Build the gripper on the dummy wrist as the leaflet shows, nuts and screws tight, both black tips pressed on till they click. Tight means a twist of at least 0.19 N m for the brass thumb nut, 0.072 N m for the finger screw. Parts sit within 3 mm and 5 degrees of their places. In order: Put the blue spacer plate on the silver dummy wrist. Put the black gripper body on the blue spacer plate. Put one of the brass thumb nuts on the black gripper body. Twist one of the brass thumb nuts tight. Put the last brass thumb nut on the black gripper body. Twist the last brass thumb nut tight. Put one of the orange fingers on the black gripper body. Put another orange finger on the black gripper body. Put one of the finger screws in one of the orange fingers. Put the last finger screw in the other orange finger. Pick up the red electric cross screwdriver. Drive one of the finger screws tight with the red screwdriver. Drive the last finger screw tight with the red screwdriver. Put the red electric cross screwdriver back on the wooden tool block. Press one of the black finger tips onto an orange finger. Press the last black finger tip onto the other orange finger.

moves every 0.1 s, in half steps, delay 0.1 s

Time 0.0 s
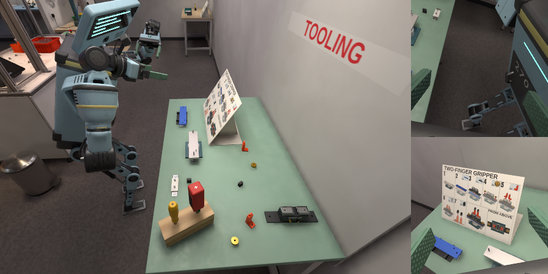C541 R458574429571541557564496423110e415621361 L420596533490552415401488505110e390625615

hold
R508516506506498497500
R518538516513494493500
R532560527519488490500
R542574540520482489460
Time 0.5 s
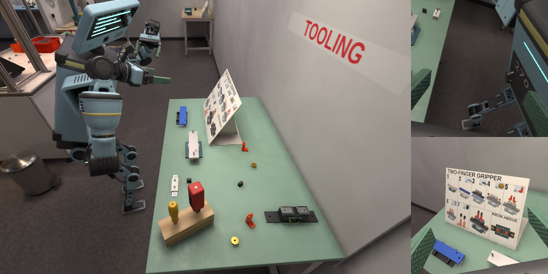C541 R462582432570532564568499426110e415634365 L420596533490552415401488505110e390625615

R544580552517478492500
R543576562511472495500
R538572571506468494500
R534568578500466497500
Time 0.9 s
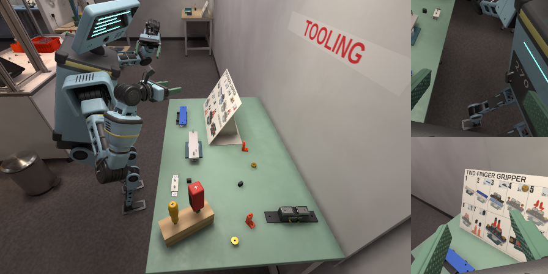C541 R471597444559523578579502439070e412650371 L420596533490552415401488505110e390625615

R530564585496464501500
R524558591491464503500
R517554595490466501500
R511550598487468501500e562476524
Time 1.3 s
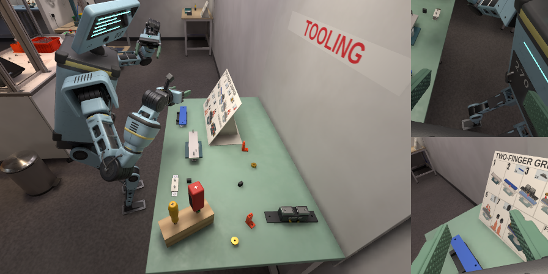C541 R477612466533527590594500465070e419649374 L420596533490552415401488505110e390625615

R507546602486470503500e574486542
R502544603484472501500e577492557
R498542602484474501500e575502569
R492538602484476501500e572506581
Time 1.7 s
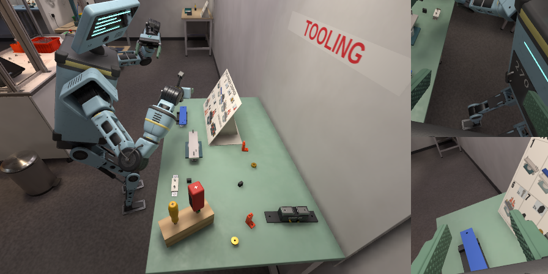C541 R477621485515536592599499484070e431648382 L420596533490552415401488505110e390625615

R490536602482478501500e565506587
R487534602483482500500
R484534602483484500500
R483534600483484500500
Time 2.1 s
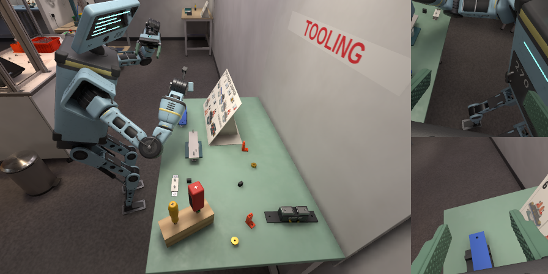C541 R475629508501547588600498500070e445649402 L420596533490552415401488505110e390625615

R481530601483486500500
R478530601486488500500
R477530600486490500500
R476528599484492498500
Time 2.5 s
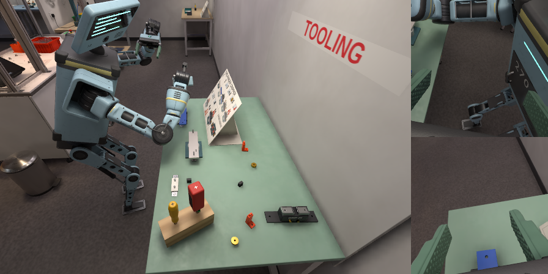C541 R470636530492557582599499511070e453648423 L420596533490552415401488505110e390625615

R473526599486492497500
R471528600487494498500
R471528600487496498500
R470526598487496498500
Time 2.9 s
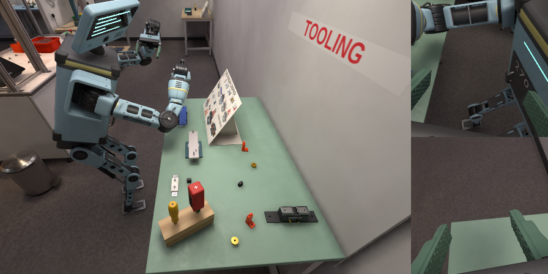C541 R464643552488566574599499517070e456645444 L420596533490552415401488505110e390625615

R470524596487496498500
R470522590489498500500
R476518576492498500500e479484576
R482514556493500498500
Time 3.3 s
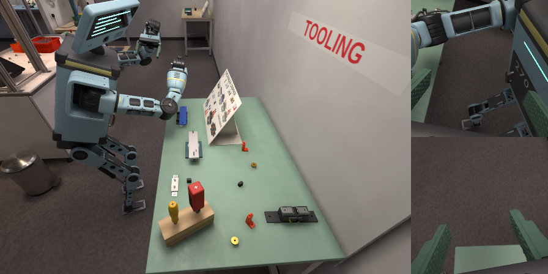C541 R457648573486573567598500520070e454640465 L420596533490552415401488505110e390625615

R491510534496500499500
hold
hold
hold
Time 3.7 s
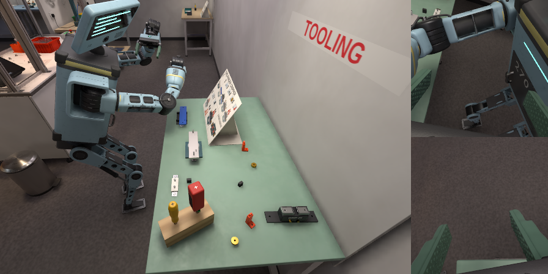C541 R456650579487575565598500520070e451638473 L420596533490552415401488505110e390625615

hold
hold
B499497499
R500500500 B498492497
B496486495
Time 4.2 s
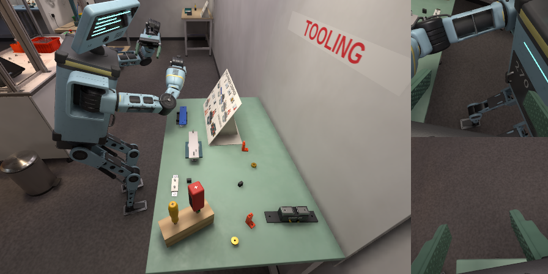C541 R456650578487575565598500520070e451638472 L420596532490552415401488505110e390625615

B494481493
B493477491
B492473490
B491470489
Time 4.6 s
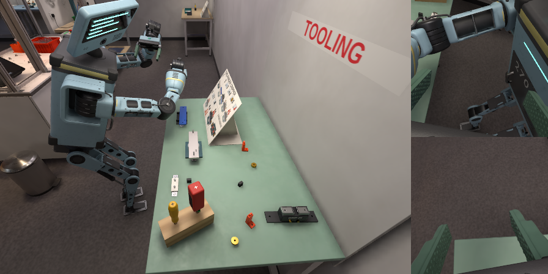C541 R459649566488575566598500518070e451638462 L422596521488552415401488507110e393625606

B490467488
B489466487
B489465487
B489464487
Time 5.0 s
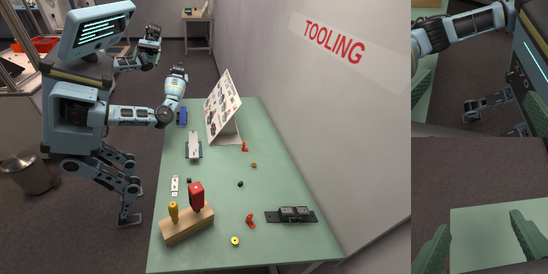C541 R463649546491574566599500514070e451638444 L424596503484552416401488511110e398625589

B489465487
B489466488
B490469488
B492472489
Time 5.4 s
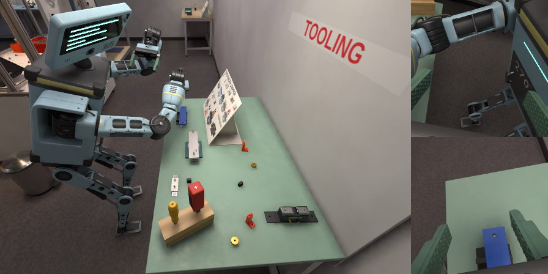C541 R466649523494574567600500510070e450638419 L426596481481552417402488515110e404625567

B493475491
B494479493
B495484494
B496489496
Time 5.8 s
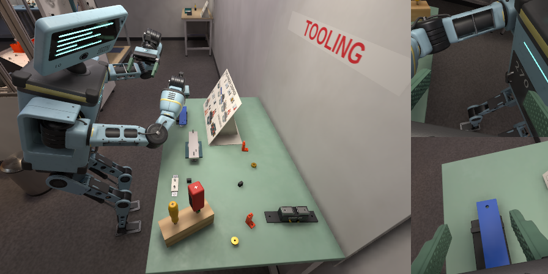C541 R467649511495574567600500508070e449638408 L426596470479552417402488517110e406625557

B498494498
hold
hold
hold
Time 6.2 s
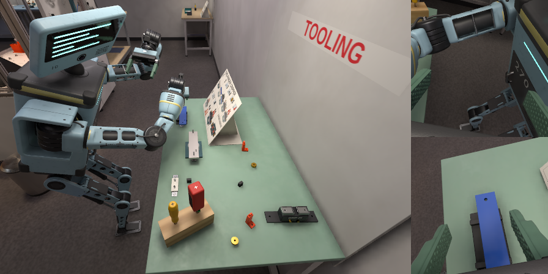C541 R468649508495574567600500507070e448638404 L426596468479552417402488518110e407625554

hold
hold
hold
hold
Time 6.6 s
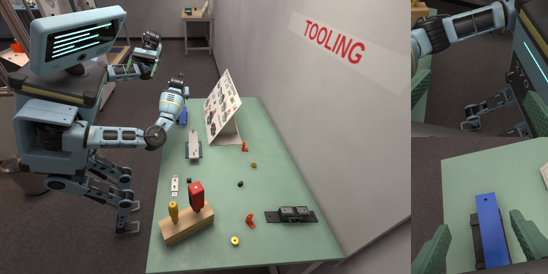C541 R468649509495574567600500507070e448638404 L426596468479552417402488518110e407625554

R503528500
R504558501500502500500
R507580502
R508586500500502500500
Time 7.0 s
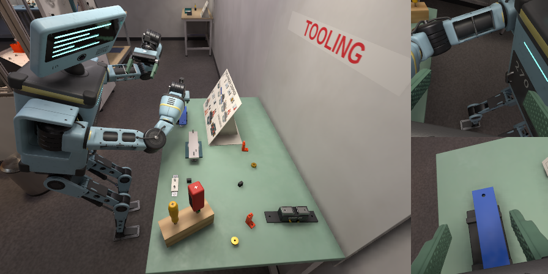C541 R468658509496574567600500506070e447641404 L426596468479552417402488518110e407625554

R506580500
R503564500500502500500
R503552500
R501540499
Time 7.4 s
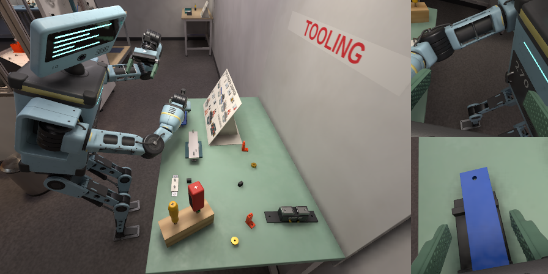C541 R469674509496575566600500505070e444648402 L426596468479552417402488518110e407625554

R500522500
hold
hold
hold
R500500500500500500460
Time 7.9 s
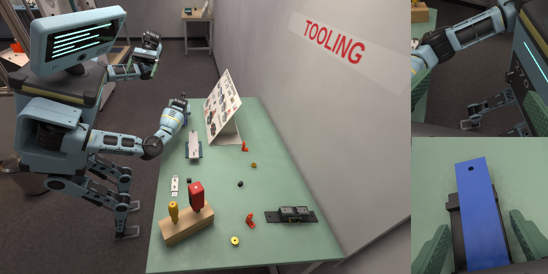C541 R469678509497575566600500505070e443650402 L426596468479552417402488518110e407625554

R500500500500500500460
R500500500500500500460
R500500500500500500460
R500500500500500500490
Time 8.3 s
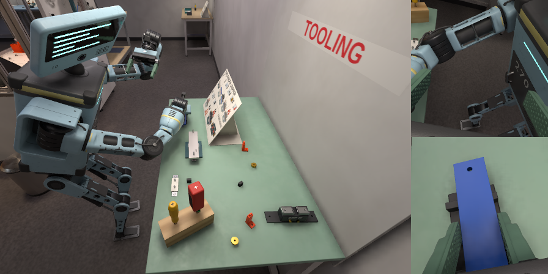C541 R470678509497575566600500505043e443650402 L426596468479552417402488518110e407625554

R500500500500500500490
R500500500500500500490
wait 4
R500474500
R500450494
R503440472
R504442446
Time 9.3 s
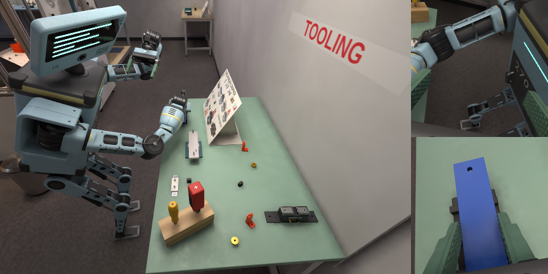C541 R469673508497575566600500505043e444648402 L426596468479552417402488518110e407625554

R506448422
R507454407e513502424
R508462398
R506470397500498500500
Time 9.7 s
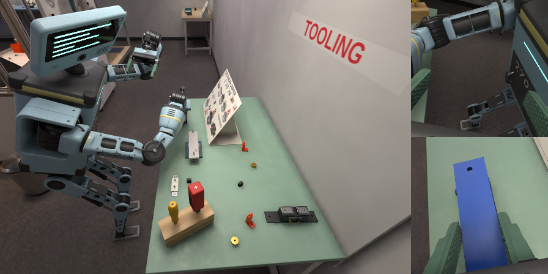C541 R471660490497574567600500505043e449647383 L426596468479552417402488518110e407625554

R508478395
R508482393499498501500
R506484391
R506486394
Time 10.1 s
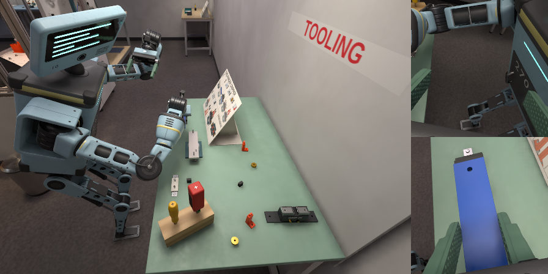C541 R472656470497575566600499506043e448647368 L426596468479552417402488518110e407625554

R506486400
R506488408501498501500
R506488425
R504492446
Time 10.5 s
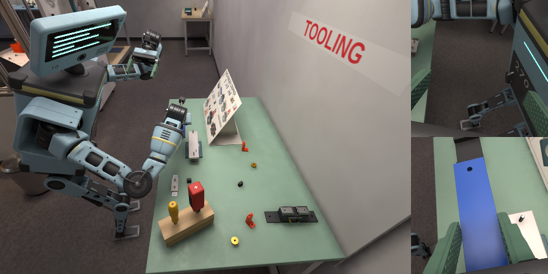C541 R473652448496575567600500506043e444646350 L426596468479552417402488518110e407625554

R502496473
hold
hold
hold
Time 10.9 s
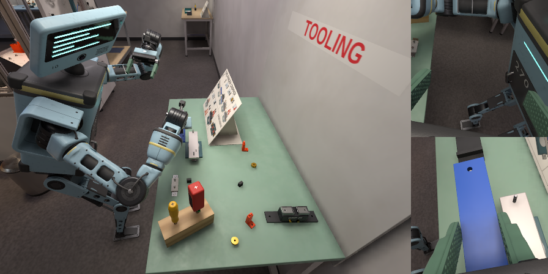C541 R474651440495574567600500507043e442645344 L426596468479552417402488518110e407625554

hold
R523512489
R547528480
R561536474
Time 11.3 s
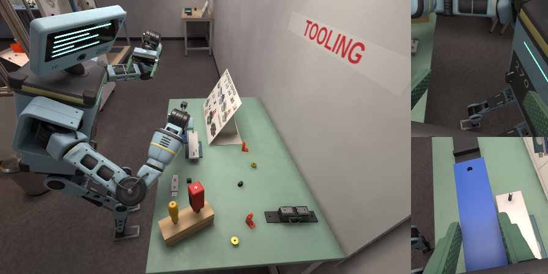C541 R479654438495574567600500507043e442645344 L426596468479552417402488518110e407625554

R561538474500502500500
R543534481
R523530489500502500500
R510520496
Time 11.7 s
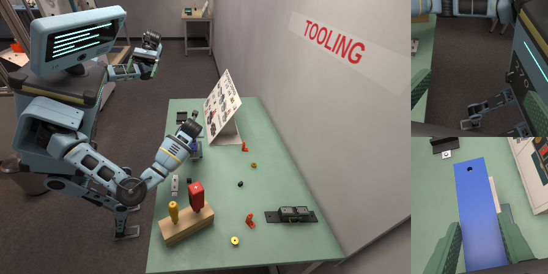C541 R488661435496574567600501506043e442646345 L426596468479552417402488518110e407625554

R504508499
hold
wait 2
R500500500
R499502501
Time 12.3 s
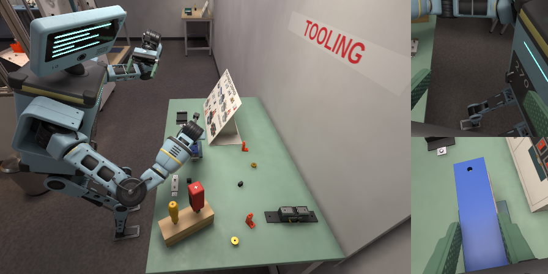C541 R489663434496574567600501505043e441647345 L426596468479552417402488518110e407625554

R499506501
R500508500501500501500
R500510500
R499512499
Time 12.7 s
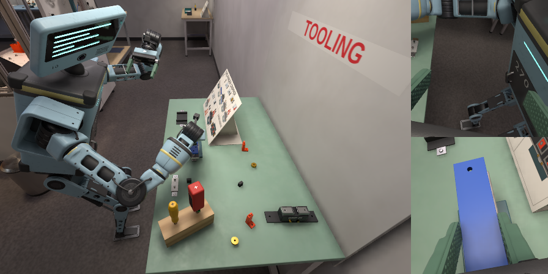C541 R490664434496574568600501505043e441647345 L426596468479552417402488518110e407625554

R497510500
R497510500
R497512500
R497512500
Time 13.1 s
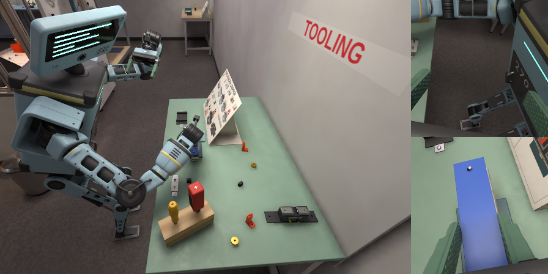C541 R490666434496574567600501505043e440648345 L426596468479552417402488518110e407625554

R497510500
R497510500
R497512500
R497512500
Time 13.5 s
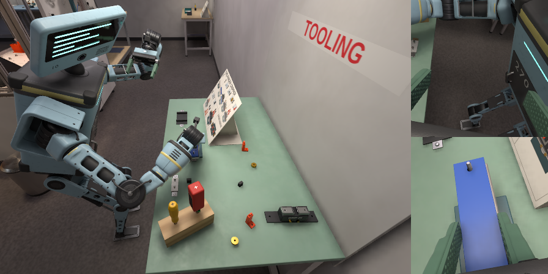C541 R490669434496574567600501505043e440649345 L426596468479552417402488518110e407625554

R497510500499500501500
R497512500
R497516500
R497520500
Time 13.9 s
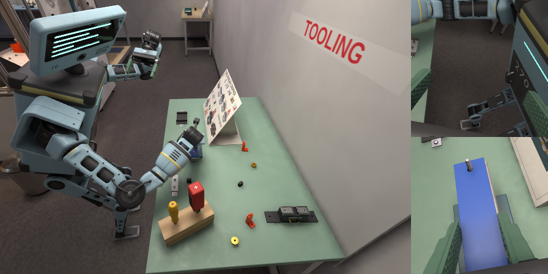C541 R490670434496574567600501505043e440650345 L426596468479552417402488518110e407625554

R500500500
R500500500499500501500
hold
hold
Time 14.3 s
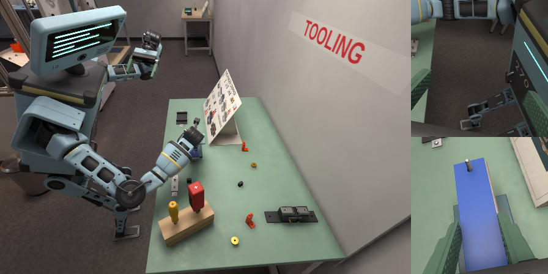C541 R490670434496574567600501505043e440650345 L426596468478552417402488518110e407625554

hold
hold
R497500500499500501515
hold
hold
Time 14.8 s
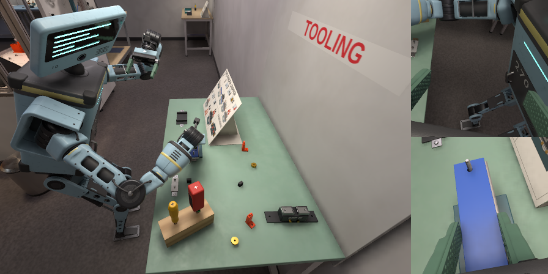C541 R489670434495574567600501505045e440650345 L426596468479552417402488518110e407625554

hold
R501488499 L506502503500494500500
R501462499500502500500 L514508512501484499500
R497440489499510499500 L522514520504474499500
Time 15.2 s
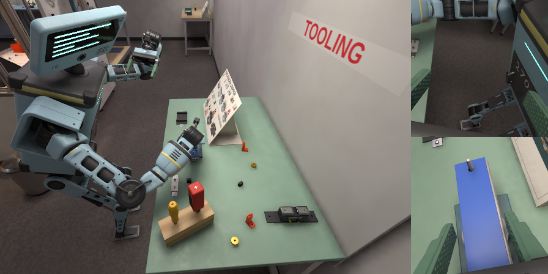C541 R489669434495574567600502505058e440649345 L427596468480552417402488516110e407625554

R492430472499520499500 L528518526504468499500
R488428459500530500500 L532518527503464497462
R488428453500534500500 L533518529503462497500
R488428450499534499500 L535520530504462499500
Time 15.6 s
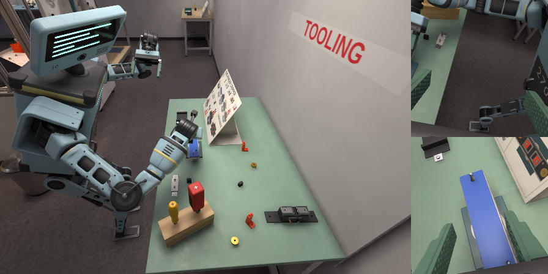C541 R488654429506575566600501491058e439644338 L433599473500555416401489493106e400625561

R487432449497534500500 L535522533503464500500
R484436446499534501500 L535520533503464500500
R484438443499534501500 L536520535506464500500
R484440440499534501500 L535522536506462500500
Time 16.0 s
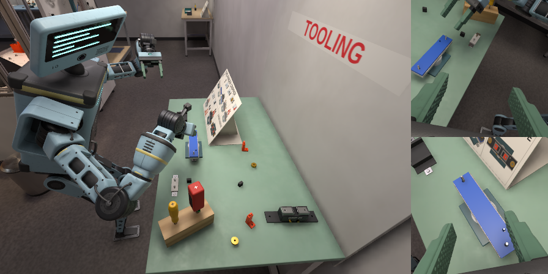C541 R485639417523575562594500465058e435636327 L440604480524557421407490465072e392626567

R483442442500534500500 L535524536506462500500
R483444442499534501500 L536522537503464500500
R483446442499534501500 L536522537503464500500
R484448443497534500500 L535522539504462501500
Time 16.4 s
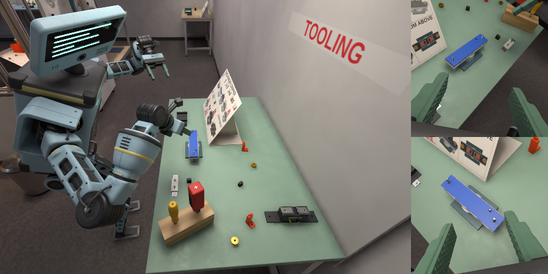C541 R481626404538576553581500441058e430628318 L448609488544560433421491440072e386625571

R483448442497534500500 L533522537504462501500
R483448442499534501500 L535520539504464501500
R484450443499534501500 L533522540504464501500
R485454447499534501500 L532520539503462503500
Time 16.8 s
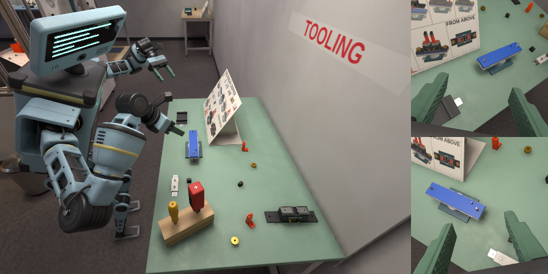C541 R477615391551576541563500422058e426620313 L456614497560562450441493420072e382624573

R487458454499532501500 L530522537503462503500
R488464462499526501500 L529520536503464503500
R491472470499520501500 L529520536504464504500
R495484483500512500500 L526518536504464504500
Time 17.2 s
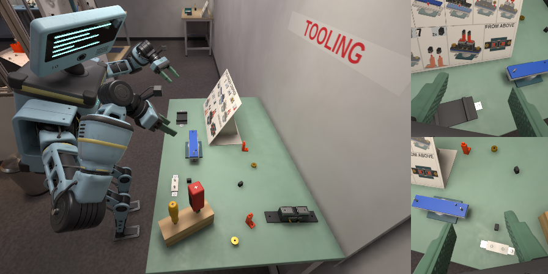C541 R474605381558577527543500410058e425614311 L462619506570565470466494406072e383624573

R499494493 L523518533503464503500
L521516527501470501500
L515512521501476501500
L510506513501484501500
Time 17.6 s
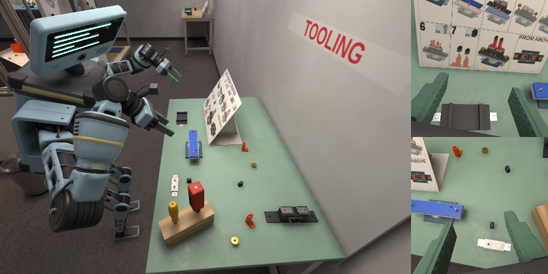C541 R473603379560577524538500407058e424613311 L468623513574567490491495400072e386624571

L506502506
hold
hold
hold
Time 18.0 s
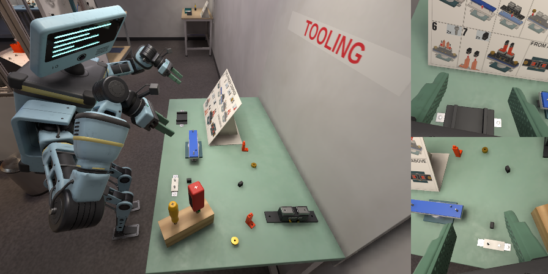C541 R473603379560577524538500407058e424613311 L469623515574567496498496400072e388624570

B501499498
B503496493
B507491486
B511486479
B514481471
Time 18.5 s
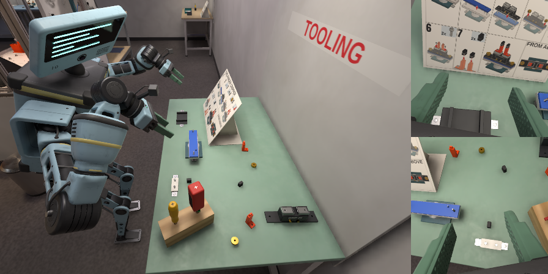C541 R473603375560577523536499407058e424613308 L472623511574567494496496400072e392624568

B517477465
B520474459
B522471454
B524467449
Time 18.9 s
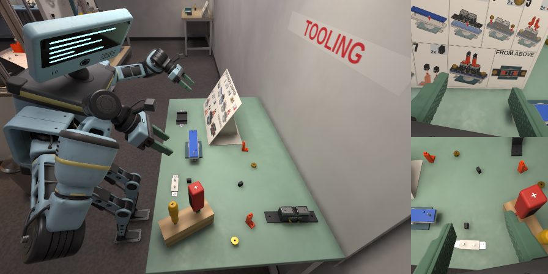C541 R476603350563577515524500403058e417613287 L491623485573567485484496401072e423624549

B526465446
B527463443
L499500499 B527462442
B528462441
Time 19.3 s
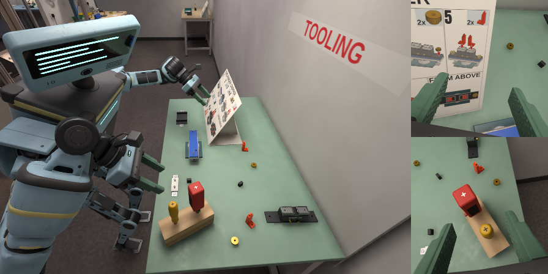C541 R475603321564577506510500400058e409613270 L510623452570567475470496405072e448624529

B528462441
B527462442
B526463444
B525466447
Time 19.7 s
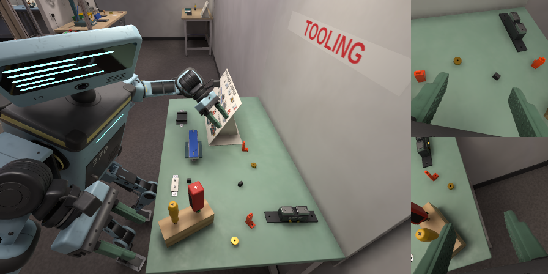C541 R466603281564577493490500401058e389613242 L527624403563567462451496413072e485624486

B523469451
B521472456
B519475461
B516479467
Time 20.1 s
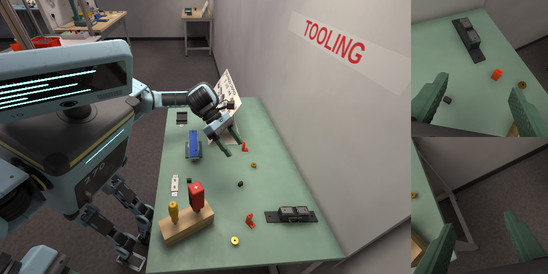C541 R455603254562577484475500403058e374613227 L533624365557567453439496421072e502624456

B513483473
B509488481
B506493488
hold
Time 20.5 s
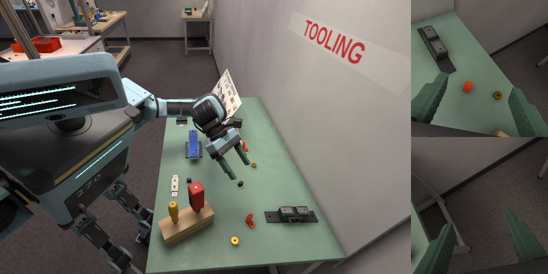C541 R448603241561577480468500405058e367613222 L533624347553567449434496425072e508624443

hold
hold
hold
hold
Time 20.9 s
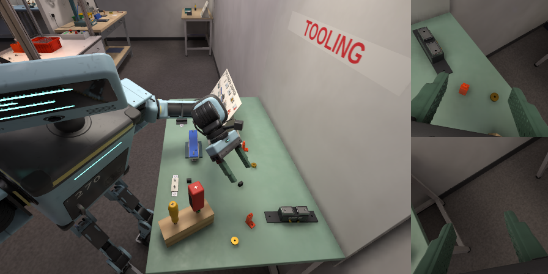C541 R447603241561577479468500405058e366613221 L534623346553567448433496426072e509624441

hold
hold
hold
L523510498500492500500
